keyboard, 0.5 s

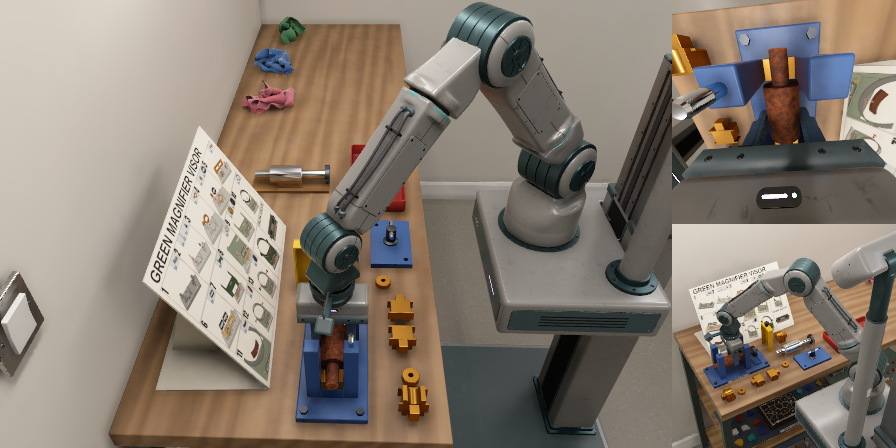R -16 760 592, 0 100 0, -100 0 3, 44. Base. Camera 1684, -1 65 76, 100 2 0

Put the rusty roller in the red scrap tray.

> d1 r68 x10
